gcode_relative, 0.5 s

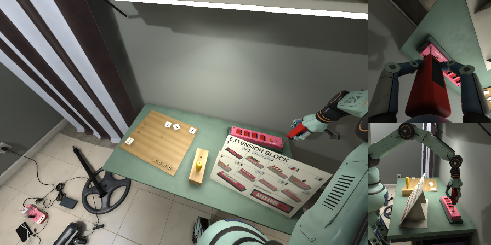R 582 -253 203, 8 2 -100, -24 97 0, 38, tips 0 -23 144, 18 21 144, -31 3 144. Base. Camera 39 232 803, 58 17 -79, 29 -96 0

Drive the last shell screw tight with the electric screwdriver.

G91 G1 X0.0 Y0.0 Z0.0 A0.0 B0.0 C0.0 S23.3
